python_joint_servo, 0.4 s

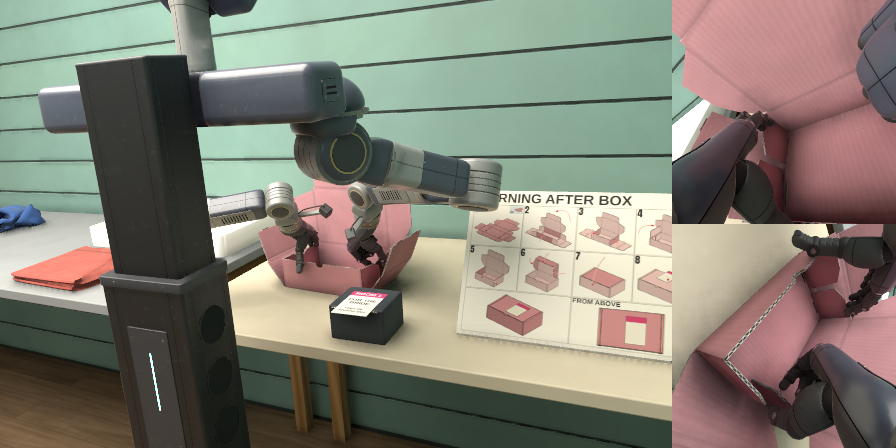R joints 35 69 -101 94 47 -55 -19, 520 -89 55, 42 -37 -82, 23 93 -30, 11, tips 16 28 124, 15 65 125, 7 43 69, -10 41 63, -21 39 58. L joints 35 48 -93 103 6 -89 79, 487 95 60, 9 3 -100, -97 -24 -10, 96, tips 16 37 106, 21 -130 107, 4 -133 107, -12 -131 104, -31 -125 84. Torso joints 568. Base. Camera -767 -640 532, 86 44 -25, 43 -90 -8
right.servo_j([0.619, 1.212, -1.766, 1.648, 0.813, -0.964, -0.339])
right.gripper.move(0.011)
right.move_thumb(0.016, 0.028, 0.124)
right.move_index(0.015, 0.065, 0.125)
right.move_middle(0.007, 0.043, 0.069)
right.move_ring(-0.010, 0.041, 0.063)
right.move_little(-0.021, 0.039, 0.058)
left.servo_j([0.615, 0.832, -1.625, 1.803, 0.103, -1.553, 1.371])
left.gripper.move(0.096)
left.move_thumb(0.016, 0.037, 0.106)
left.move_index(0.021, -0.130, 0.107)
left.move_middle(0.004, -0.133, 0.107)
left.move_ring(-0.012, -0.131, 0.104)
left.move_little(-0.031, -0.125, 0.084)
torso.move(0.568)
base.move(0.000, 0.000, 0.000)

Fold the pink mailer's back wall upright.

right.servo_j([0.623, 1.359, -1.643, 1.758, 0.984, -1.103, -0.329])
right.gripper.move(0.046)
right.move_thumb(0.015, 0.001, 0.124)
right.move_index(0.015, 0.092, 0.125)
right.move_middle(0.006, 0.043, 0.072)
right.move_ring(-0.010, 0.041, 0.066)
right.move_little(-0.021, 0.039, 0.059)
left.servo_j([0.615, 0.827, -1.604, 1.785, 0.154, -1.550, 1.356])
left.move_thumb(0.016, 0.036, 0.106)
left.move_index(0.021, -0.130, 0.106)
left.move_middle(0.003, -0.113, 0.116)
left.move_little(-0.030, -0.125, 0.083)
